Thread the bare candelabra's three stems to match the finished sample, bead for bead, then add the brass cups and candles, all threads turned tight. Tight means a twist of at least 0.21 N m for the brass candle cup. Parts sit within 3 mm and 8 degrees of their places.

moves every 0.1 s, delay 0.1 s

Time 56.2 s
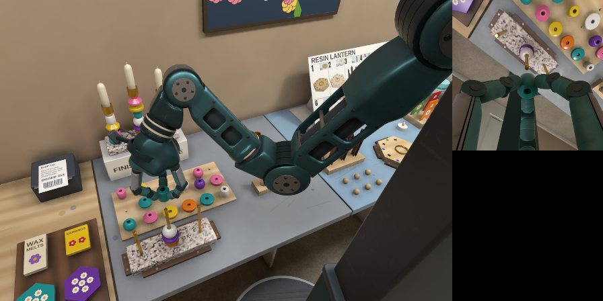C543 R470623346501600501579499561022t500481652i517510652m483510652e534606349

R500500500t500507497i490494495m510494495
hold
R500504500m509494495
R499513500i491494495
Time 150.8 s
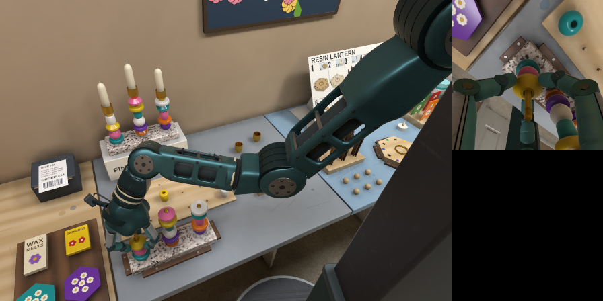C543 R451660337500600500575500567033t500475651i522512652m478513652e530604345

Ri485493493m515493493
Rt500508497i488495495m512495495
Rt500503499i496498499m504498499
R500499500t500499500i501500500m499500500
R500498500t500499500i501501500
R500496500t500498500i501501500m499501500
R501490500t500498500i502501500m498501500
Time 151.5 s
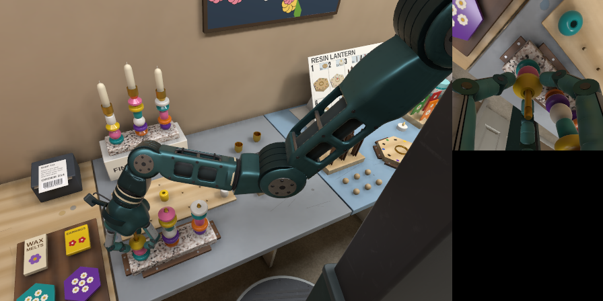C543 R451659337500600500575500567038t500473652i524514652m476514652e530604345

R501482501t500497500m498501500
R503471503t500498500i502501500m498501500
R505461506t500498500i502501500m498501500
R511456512500501499500i502501500m498501500
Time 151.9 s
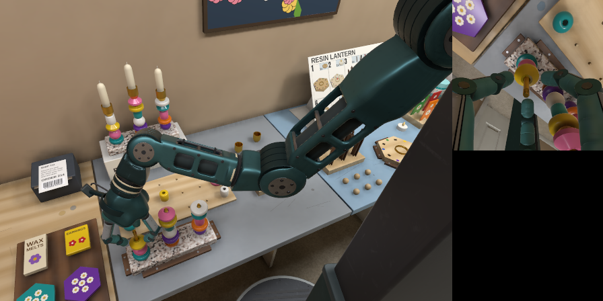C543 R452648338500600500575500567043t500470652i525515652m474515652e530604346

R517457518500502499500t500498500i502501500
R524466526500503499500
R529477531500503499500t500499501
R532495535500503499500
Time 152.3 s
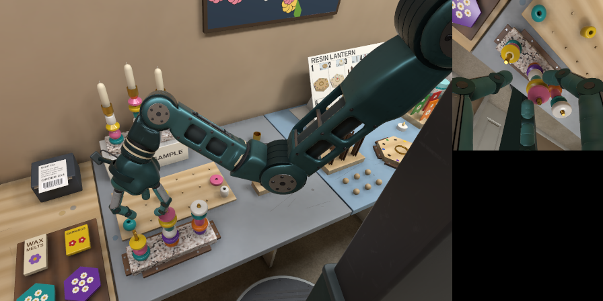C543 R464633349500600500577500564046t500468652i527516652m473516652e533606349

R534510536500503499500
R534519537501503499500m499500500
R533521536501503499500
R532525534500504499500
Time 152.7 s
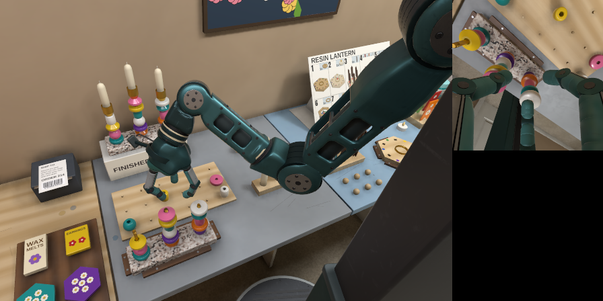C543 R477639363500600500580499560047t500468653i527516652m473516652e546611353

R531527532500503500500
R530530532500503500500
R529531531501503500500
R528532531501503499500
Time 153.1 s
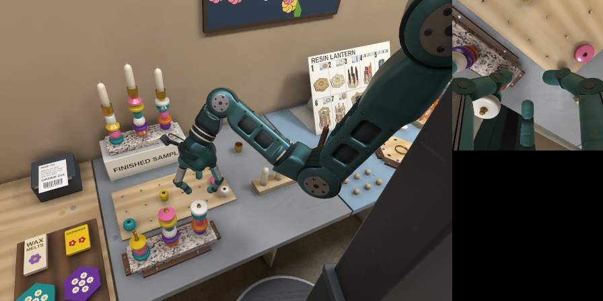C543 R491653377500600500583500556047t500468653i527516652m472516652e558614352

R527531530501503500500
R526528528500502500500
R522524524500502500500
R516518518
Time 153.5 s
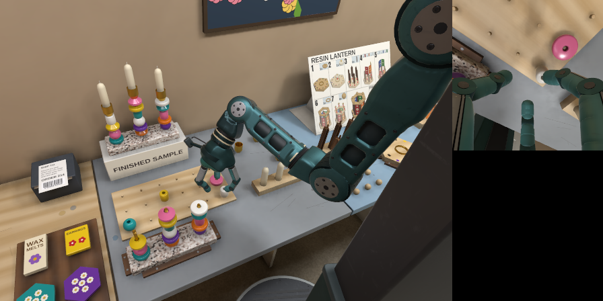C543 R501663387500600500584500554047t500468653i527516652m472516652e563615352

R511512511501501499500
R505506505
hold
hold
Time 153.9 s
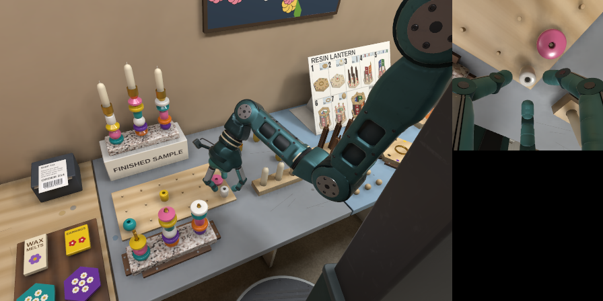C543 R504667390501600500585499553047t500468653i527516652m472516652e564615352

R500499500
R500501500t500503500i498499500m502499500
R500510500t500504499i497498499m503498499
R500518500t500512496i486492495m514492495
R500517500t500501500i499500500m501500500
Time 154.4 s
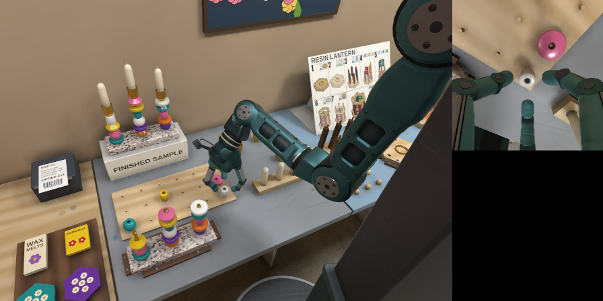C543 R504671390501600500585499553037t500473652i523513651m476514651e564615352

R500511500t500507498i492495497m509495497
R500505500t500496502i505503503m495503503
Rt500497501
hold
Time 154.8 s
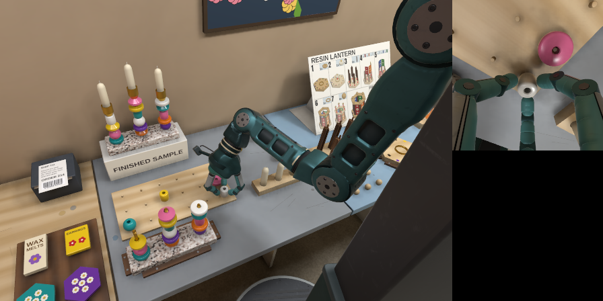C543 R504674390501600500585499553034t500474652i522513652m478513652e564615352

hold
Rt500502500i498499500m502499500
Rt500504500i495497500m505497500
Rt500504500
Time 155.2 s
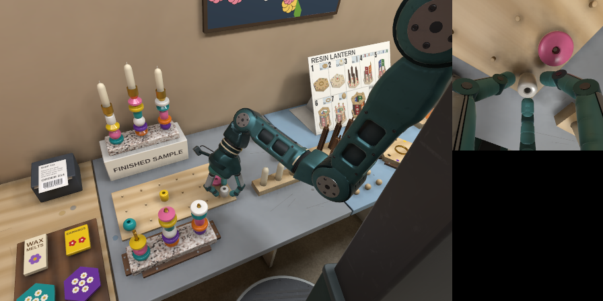C543 R504674390501600500585499553035t500474652i522513653m478513653e564615352

Rt500504500i495497500m505497500
Rt500504500i496498500m504498500
Rt500504500
Rt500502499i496497498m504497498
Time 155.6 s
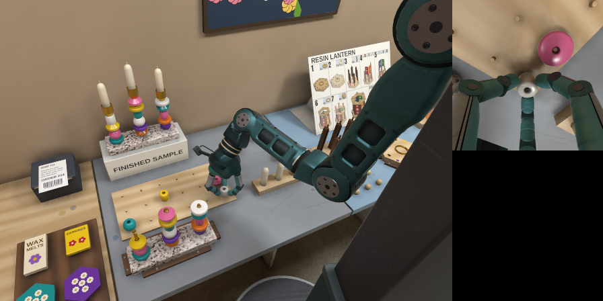C543 R504674390501600500585499553025t500479652i518510653m482510653e564615352

Rt500508497i488493494m512493494
R500499500t500513493i482489489m519489489
R500491500i483490490m517490490
R498481498t500512495i484491491m516491491
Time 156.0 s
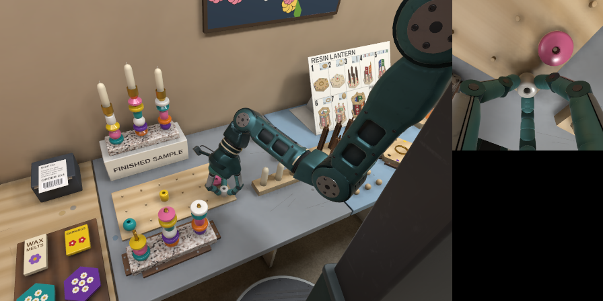C543 R504671390501600500585499553021t500481651i516509652m484509652e564615352

R491473491500499500500t500512495i483490491m517490491
R484470483500498500500t500513494i482489489m518489489
R477469476500497500500
R473469471500497500500i483490490m517490490
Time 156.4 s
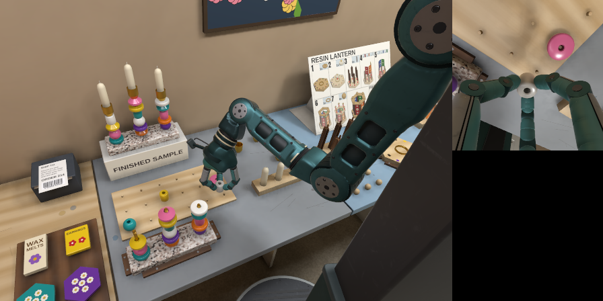C543 R498660384501600501584499555021t500481651i516509652m484509652e562614352

R471470469500496500500
R471471468499496500500
R471471468499496501500
R471471469499496501500
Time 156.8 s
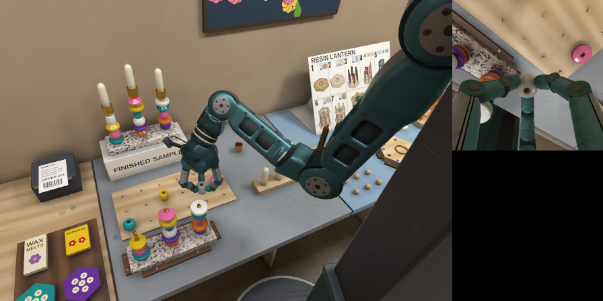C543 R483646369501600501580499560021t500481651i516509652m484509652e554613353

R471471469500496500500
R470472468500497500500
R470473467499497500500
R470475467499496500500
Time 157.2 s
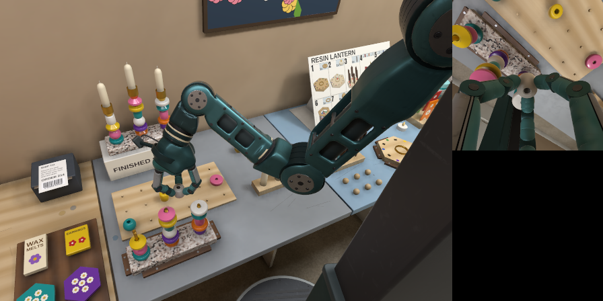C543 R470634356501600501577499564021t500481651i516509652m484509652e541609352

R468483466500495500500
R467492465500496500500
R469499466499496501500
R474503471499496501500
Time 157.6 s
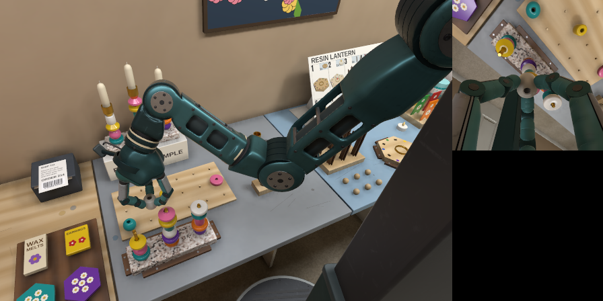C543 R458631344501600501573499568021t500481651i516509652m484509652e529603348

R481504479
R487502486500499501500
R494501494500499501500
hold
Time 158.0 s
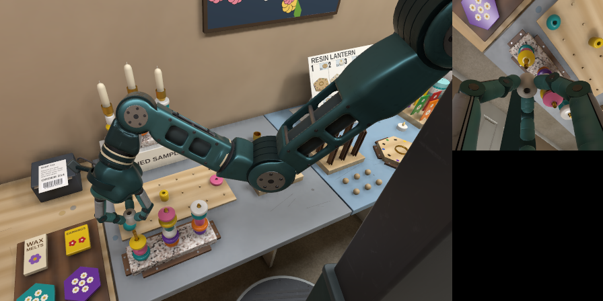C543 R451633337501600501571499570021t500481651i516509652m484509652e524601346

hold
R501500500
hold
hold
R499508500
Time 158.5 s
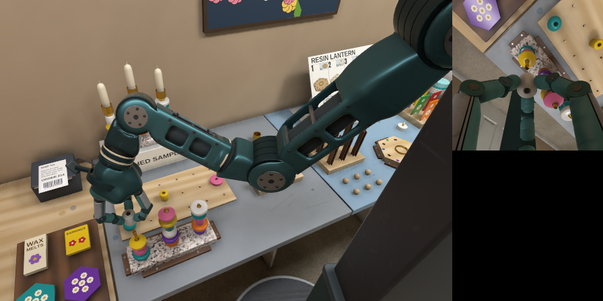C543 R452633337500600501571499570021t500481651i516509652m484509652e525601346

R499516500
R500519500
R500517500
R500514500
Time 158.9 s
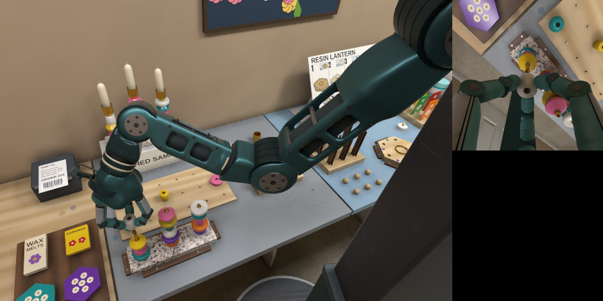C543 R451639337501600501571499570021t500481651i516509652m484509652e526602346

R501510500
R500508500
R500509500
R500516500
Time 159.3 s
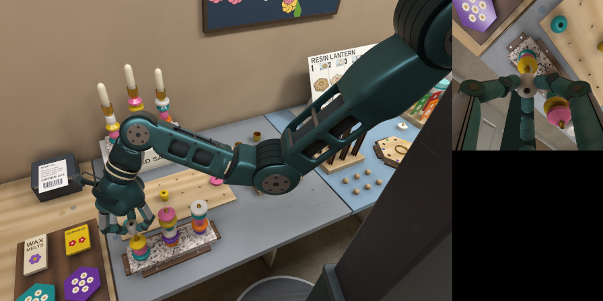C543 R451643337501600501571499570021t500481651i516509652m484509652e527603346

R501522500
R501520500
R500512500
R500505500
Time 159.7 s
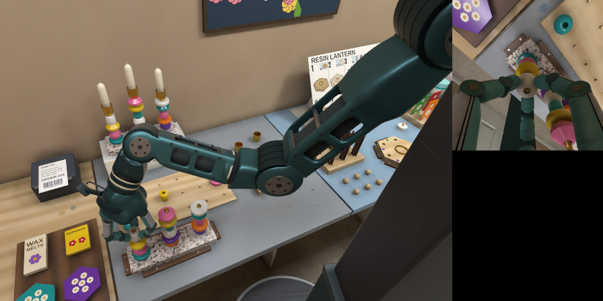C543 R451651337501600501571499570021t500481651i516509652m484509652e529604346

hold
hold
hold
R500499500t500507497i492494496m509494496
Rt500499500i499500500m501500500
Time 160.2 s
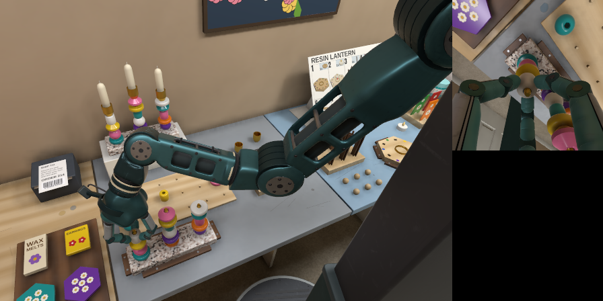C543 R451652337500600501571499570021t500481651i516509652m484509652e529604346

R500498500i501500500m499500500
R500496500t500498500i501501500m499501500
R500489501i501501499m499501499
R501481503t500498500i502501500m498501500
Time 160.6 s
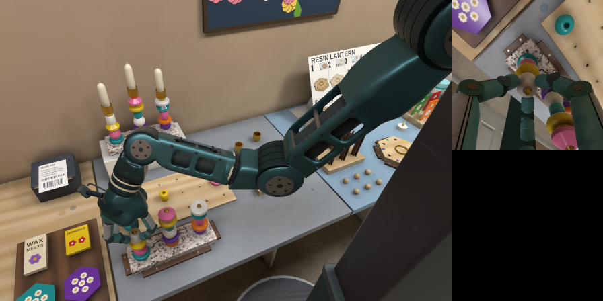C543 R452651337500600501571499570025t500478652i518510652m482510652e529604346

R507471511500502500500t500493500i507504500m493504500
R514465521500504499500
R521467532500505499500
R525474539500506500500
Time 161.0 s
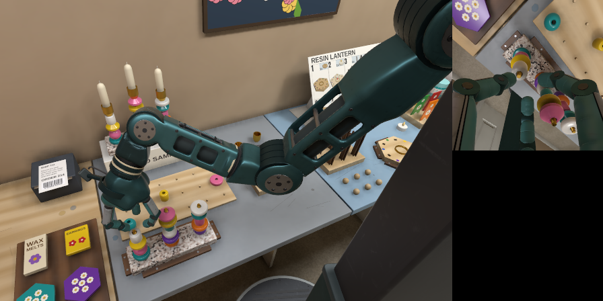C543 R455638343500600501573499568038t500472652i523513652m477514652e530604349

R528490544500507499500t500499500
R530505547500507499500
R531514548500507499500t500500501
R531516547500508499500i501500500
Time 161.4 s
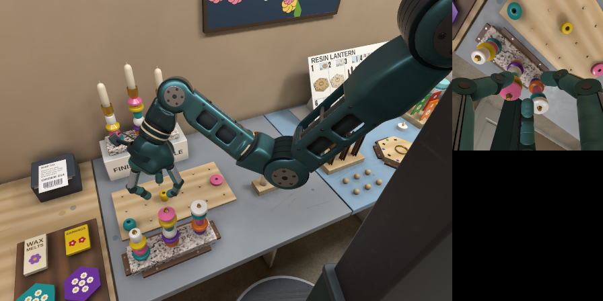C543 R470636364500600500580500559041t500471652i525514652m475514652e539608355

R530515547500508499500
R530515547501507500500
R530516547501507500500
R530516547501507499500
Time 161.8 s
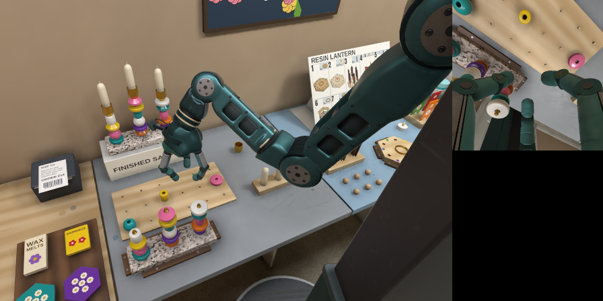C543 R481642381500600500586500551041t500471653i525515652m475514652e549611358

R530515547501507499500
R530515547500507500500
R530515547500508500500
R529515547501508500500
